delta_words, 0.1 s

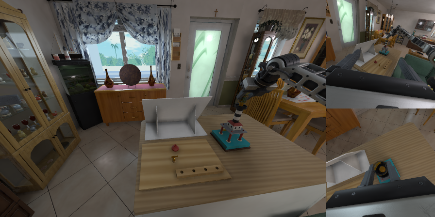R 412 197 523, 5 79 61, 100 0 -9, 35. L -308 96 178, 82 7 57, 56 5 -82, 110. Base. Camera 494, 0 45 89, 100 0 0

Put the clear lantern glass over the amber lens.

R down 6 close 9 B500500500
